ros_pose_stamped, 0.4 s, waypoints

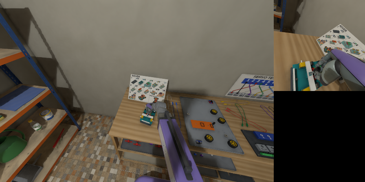R 630 177 923, 1 4 -100, 85 52 3, 7, tips 15 37 121, 23 61 122, 5 57 122, -8 28 65, -17 31 57. Base. Camera 39 186 1680, 75 13 -65, 17 -99 0
pose: {position: {x: 0.6300, y: 0.1768, z: 0.9231}, orientation: {x: -0.487, y: -0.873, z: -0.019, w: 0.007}}
gripper: {position: 0.0068}
thumb: {thumb_x: 0.0151, thumb_y: 0.0369, thumb_z: 0.1212}
index: {index_x: 0.0229, index_y: 0.0609, index_z: 0.1225}
middle: {middle_x: 0.0055, middle_y: 0.0566, middle_z: 0.1223}
ring: {ring_x: -0.0081, ring_y: 0.0283, ring_z: 0.0650}
little: {little_x: -0.0169, little_y: 0.0306, little_z: 0.0567}
base: {forward: 0.0000, left: 0.0000, turn_left: 0.000}

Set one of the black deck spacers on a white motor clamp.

pose: {position: {x: 0.6298, y: 0.1773, z: 0.9125}, orientation: {x: -0.487, y: -0.873, z: -0.016, w: 0.004}}
gripper: {position: 0.0000}
thumb: {thumb_x: 0.0161, thumb_y: 0.0481, thumb_z: 0.1167}
index: {index_x: 0.0217, index_y: 0.0529, index_z: 0.1204}
middle: {middle_x: 0.0061, middle_y: 0.0507, middle_z: 0.1193}
ring: {ring_x: -0.0082, ring_y: 0.0285, ring_z: 0.0632}
little: {little_x: -0.0164, little_y: 0.0305, little_z: 0.0575}
base: {forward: -0.0007, left: 0.0006, turn_left: 0.000}
